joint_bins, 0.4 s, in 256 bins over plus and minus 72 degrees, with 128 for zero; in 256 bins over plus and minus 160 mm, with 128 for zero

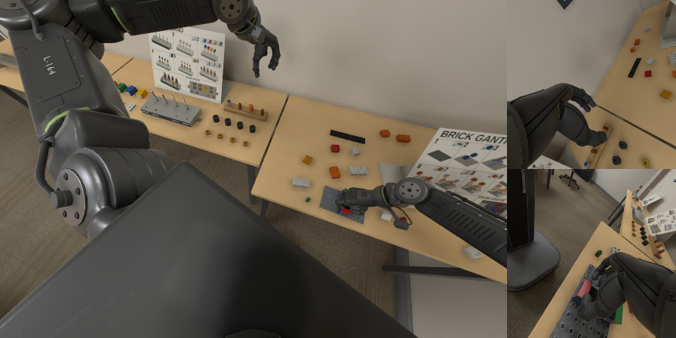R joints 76 41 -110 93 111 -48 -64, 427 -123 830, -8 -13 -99, -22 97 -11, 17, tips 14 17 91, 14 57 91, 6 36 62, -9 34 55, -18 32 50. L joints 129 73 -121 114 84 -60 33, 511 310 1125, 0 0 -100, -98 18 0, 45, tips 12 -10 104, 20 -68 105, 5 -68 105, -8 -34 55, -18 -33 50. Torso joints 765. Base. Camera 105 40 1417, 38 29 -88, 61 -79 0

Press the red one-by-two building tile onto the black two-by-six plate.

126 130 130 129 129 131 124 23 129 132 128 129 123 128 128 128 128 128 128 128 128 128 128 128 128 128 128 128 128 128 142 128 128 128 128 128 128 128 128 128 128 128 128 128 128 128 128 128 128 128
